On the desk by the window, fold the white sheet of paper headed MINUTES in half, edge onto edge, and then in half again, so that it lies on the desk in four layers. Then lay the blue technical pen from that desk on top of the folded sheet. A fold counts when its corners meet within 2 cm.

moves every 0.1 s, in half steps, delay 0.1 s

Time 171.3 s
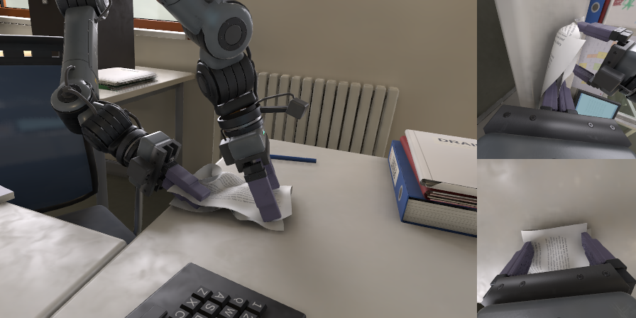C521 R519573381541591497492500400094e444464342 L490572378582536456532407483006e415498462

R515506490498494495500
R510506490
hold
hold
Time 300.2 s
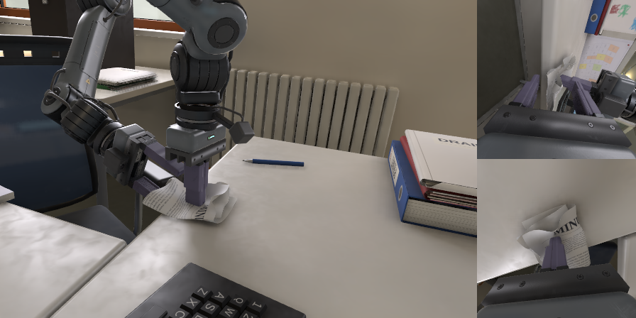C521 R487575381500600500450500413000e440469336 L477573388583537457533407483062e423496472

L498506499
L500504500500500500497
L500504500
L499504502500500500497
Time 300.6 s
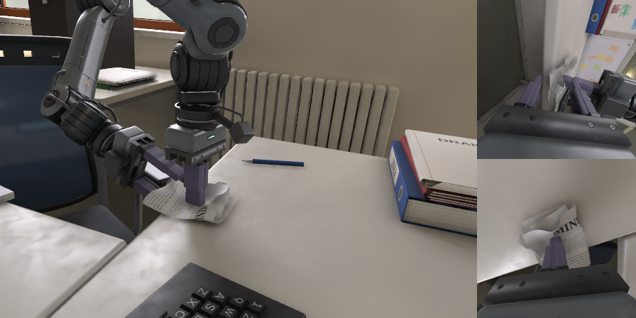C521 R487575381500600500450500413000e440469336 L477574388583537457532407483056e422497471

hold
L498500499500500500497
L498500499
L497502501500500500497
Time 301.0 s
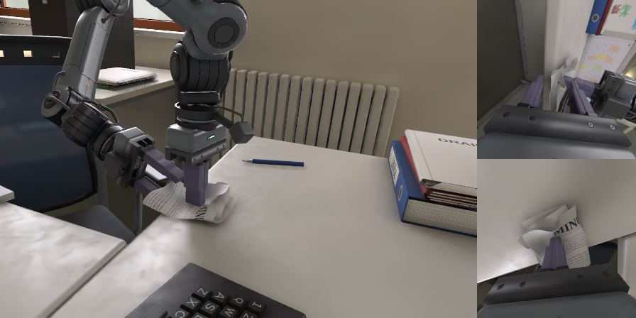C521 R487575381500600500450500413000e440469336 L477574388583537457532407483050e422497471

hold
L498500499500500500497
hold
L500500500500500500497
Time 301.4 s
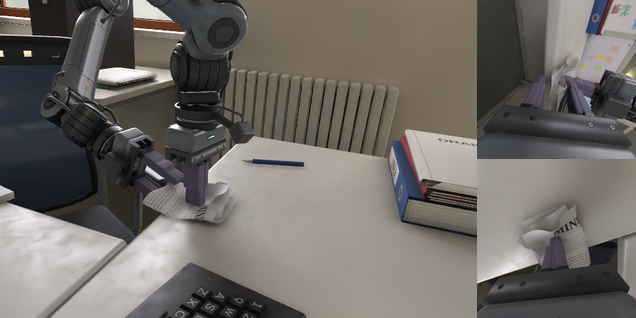C521 R487575381500600500450500413000e440469336 L477574388583536457532407483044e422497471

L499500502
L499500502500500500497
hold
L498500499500500500497
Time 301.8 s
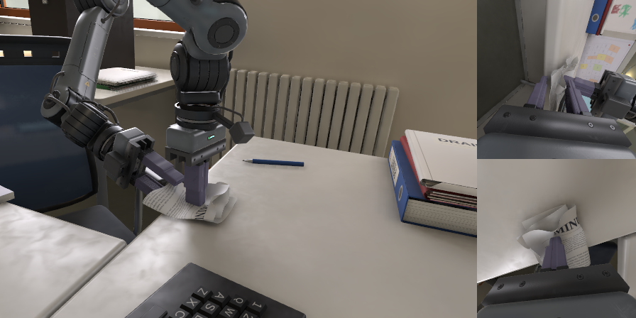C521 R487575381500600500450500413000e440469336 L477574388583536457532407483038e422497471

hold
L497500501500500500497
hold
L499502502500500500497
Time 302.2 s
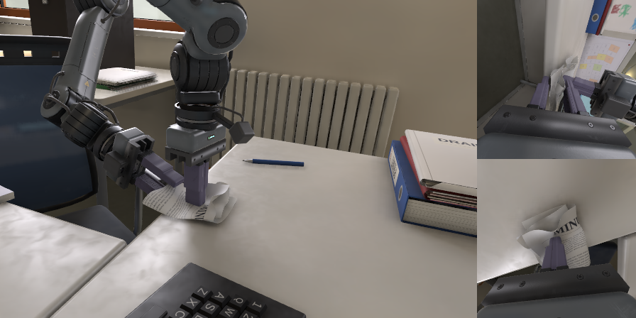C521 R487575381500600500450500413000e440469336 L477574388583536457532407483032e422497471

hold
L498500499499500502497
hold
L499500502500500500497
